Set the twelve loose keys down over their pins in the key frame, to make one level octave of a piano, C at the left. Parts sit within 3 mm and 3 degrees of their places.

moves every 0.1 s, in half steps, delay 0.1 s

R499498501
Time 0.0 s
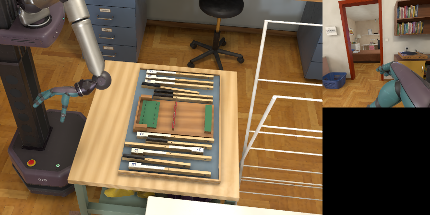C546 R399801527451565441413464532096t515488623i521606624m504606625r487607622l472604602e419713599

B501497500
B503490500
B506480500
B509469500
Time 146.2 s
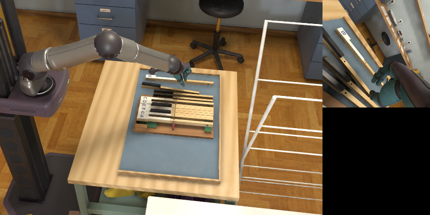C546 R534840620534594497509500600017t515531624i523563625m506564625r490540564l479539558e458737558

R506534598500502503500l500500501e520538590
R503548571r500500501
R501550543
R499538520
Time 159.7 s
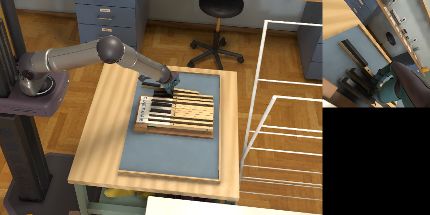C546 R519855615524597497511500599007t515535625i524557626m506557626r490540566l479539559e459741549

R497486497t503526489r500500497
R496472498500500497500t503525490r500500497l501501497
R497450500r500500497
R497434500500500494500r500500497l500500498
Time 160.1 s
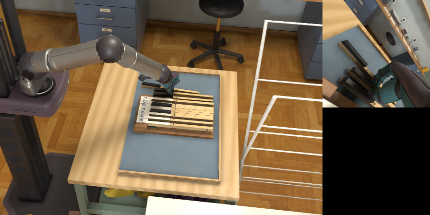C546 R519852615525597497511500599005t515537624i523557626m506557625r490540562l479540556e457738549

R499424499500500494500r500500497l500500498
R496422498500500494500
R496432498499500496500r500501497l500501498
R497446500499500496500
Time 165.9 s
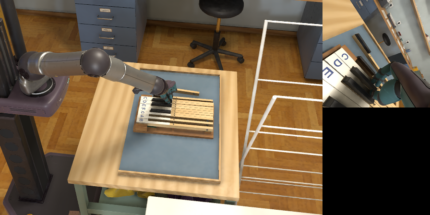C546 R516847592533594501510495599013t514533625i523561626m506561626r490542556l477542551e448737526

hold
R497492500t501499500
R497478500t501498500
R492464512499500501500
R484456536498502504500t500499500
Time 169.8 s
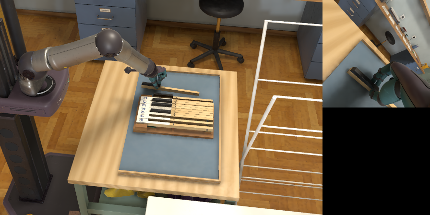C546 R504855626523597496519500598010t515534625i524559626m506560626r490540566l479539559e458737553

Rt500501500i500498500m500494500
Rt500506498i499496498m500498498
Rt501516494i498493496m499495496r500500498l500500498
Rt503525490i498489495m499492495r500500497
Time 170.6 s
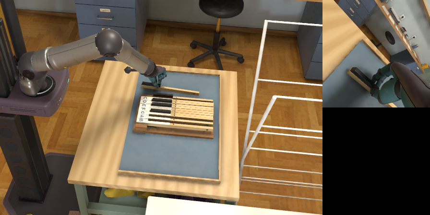C546 R504854626523597496519500598005t515537624i525557626m506558625r490540562l479539556e457735553

R497432497499500496500m499489494r500500497l500500498
R496422498499500496500
R496422498499500496500r500501497l500501498
R497434500499500496500
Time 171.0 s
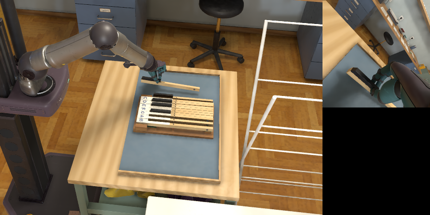C546 R504843626525597495519500598005t515537624i525557625m505557625r490540559l479540554e451725554

R499448499499500496500e470460514
R499468499r500501498l500501498e481476509
Re491488505
hold
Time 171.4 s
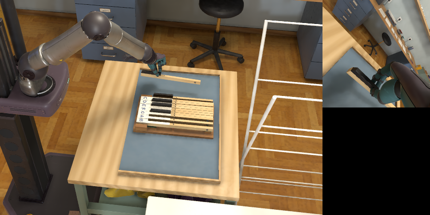C546 R504835626527596495519500598005t515537624i525557625m505557625r490541557l478541552e447720556

Rr499501499
hold
R497498497
R499498487
R501498472501498499500
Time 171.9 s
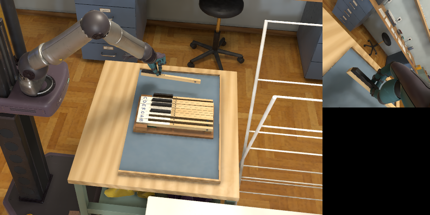C546 R504835626527596495519500598005t515537624i525557625m505557625r490542556l478541551e447720556

R505500446
R509502421503498497500
R513502399502498496500e487514417
R516502385502496496500
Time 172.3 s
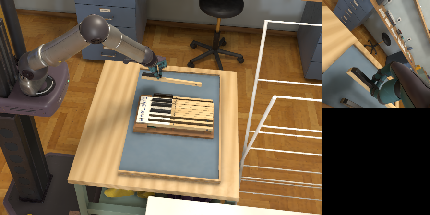C546 R505835616528596496518499598005t515537624i525557625m505557625r490542556l478541551e446722544

R515502377
R517504373503496497500
R515504372
R517504370503496497500
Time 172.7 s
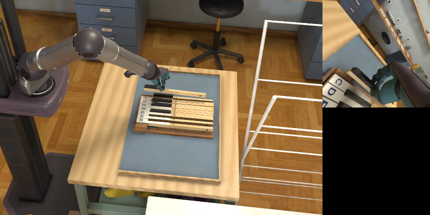C546 R508836596530595498515498599005t515537624i525557625m505557625r490542556l478541551e441725528

R517502373e470520432
R517504376503496497500e471520439
R516504385e475520449
R513506399
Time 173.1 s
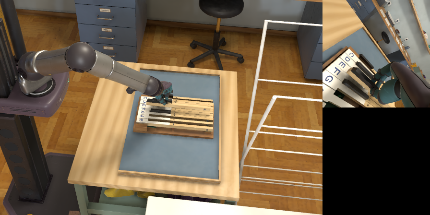C546 R512837574531595500513496599005t515537624i525557625m505557625r490542556l478541551e436729517

R507512428500498497500t503524490i496487494r500501500
R502516458
R501514483
hold
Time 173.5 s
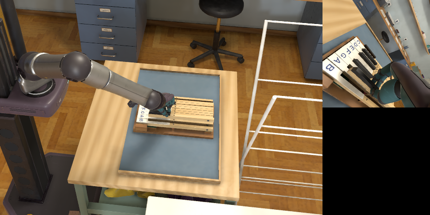C546 R513839562533595501512495599005t515537624i523557625m505557625r490543556l478541551e434732512

R499502499
hold
hold
hold
hold
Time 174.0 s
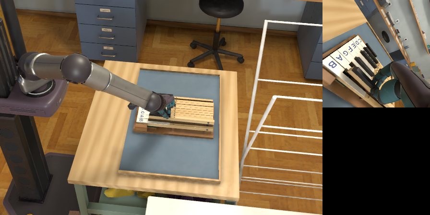C546 R514840561533595500512495599005t514537624i522557625m505557625r490543556l478541551e434732512

R499498501
R497498503
hold
hold
R499498501
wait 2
R496504501497498497500
R494510503496496496500
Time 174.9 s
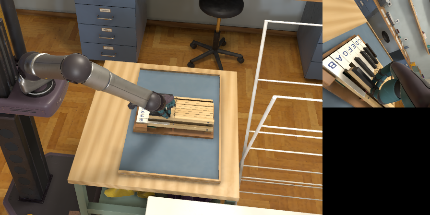C546 R514840562533595500512495599005t514537624i522557625m505557625r490543556l478541551e435732512

R494512503495496494500
R496512501i499487495
R497510500499500496500
R497510500
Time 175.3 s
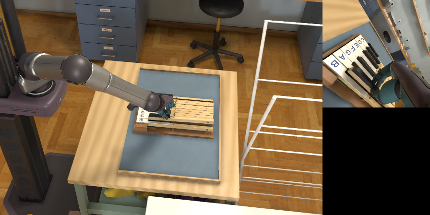C546 R513842562535594499510498599005t515537624i523557625m505557625r490543556l478541551e435734511

R497510500
R497508500500500497500
R499506501
hold
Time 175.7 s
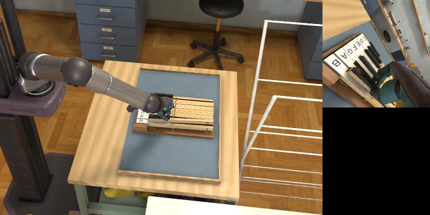C546 R513844562536593499511497599005t515537624i524557625m505557625r490543556l478541551e435735510

hold
hold
R497498500
hold
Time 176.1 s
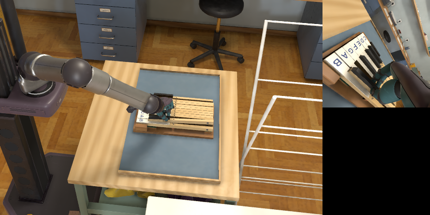C546 R513844562536593499510497599005t515537624i524557625m505557625r490543556l478541551e435735510

R497500500501502499500
R499504501502504496500
R499506501
R497506500
R497506500
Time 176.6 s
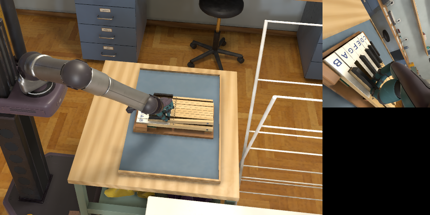C546 R513845562538593499512496599005t515537624i524557625m505557625r490543556l478541551e434737509

R497506500500500500500
R499506501
R499504501
hold
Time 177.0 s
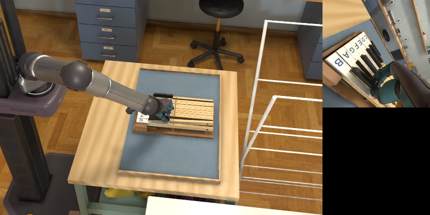C546 R513846562538593499512496599005t515537624i524557625m505557625r490543556l478541551e435738508

R497500500500500500500
hold
hold
Rt501512496i498493498m500494498
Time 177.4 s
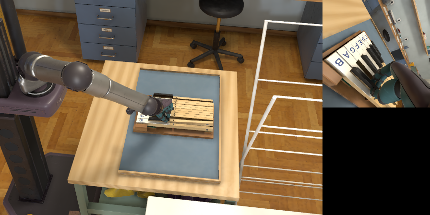C546 R513846562538593499512496599005t515537624i524557625m505557625r490543556l478541551e435738508

Rt501500500i500499500m500499500
Rt500498500i500502500m500502500
Rt500496500i500504500m500504500
Ri500504500
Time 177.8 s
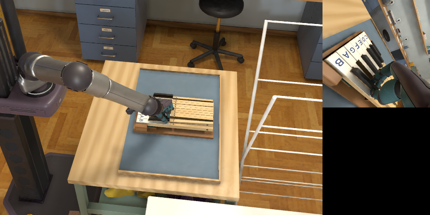C546 R513846562538593499512496599009t514534625i524558625m505559625r490543556l478541551e435738508

Rm500502500
Ri500502500
hold
R500490500i501502500
R499472501i501501500
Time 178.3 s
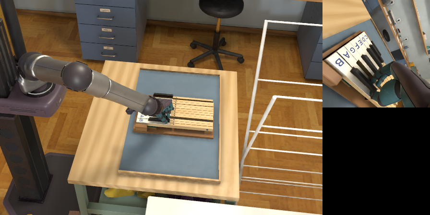C546 R513846562538593499512496599014t514532624i524562625m505561625r490543556l478541551e435738508

R502458523500500503500i500500499r500499502l500499501
R505456558500500506500i499499500m500501500r500497504l500499503
R509468584500498508500i499500500m501501500r500498507l501497504
R509482590498498507500r500500504l501499506
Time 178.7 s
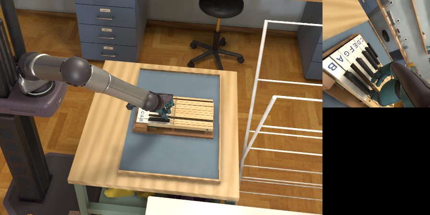C546 R513840568536593499512497599015t514532624i524562625m505562625r490541559l478540553e437732515

R508494580498498507500r500500503l501500504
R507498575498498507500r500500502l501500503
R507500572498498507500r500500502l500500502
R505502571498500507500r500500502e533494562
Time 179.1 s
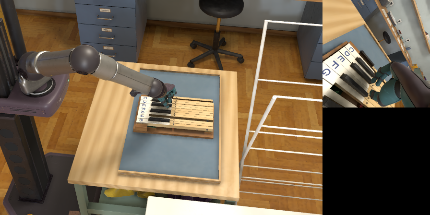C546 R515839582531595498511498599015t514532624i524562625m506562625r490541563l479539558e443730525

R505500571500500506500r500500502l500500501e530494562
R505500571500500506500e530496562
R507508578500498506500e534506564
R510526588498498507500e544522571
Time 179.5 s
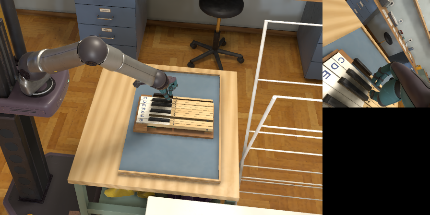C546 R516840594527596498511499599015t514532624i524562625m506562625r490541565l478539559e448729536

R509540584498498507500
R504548561
R500538533
R497524511
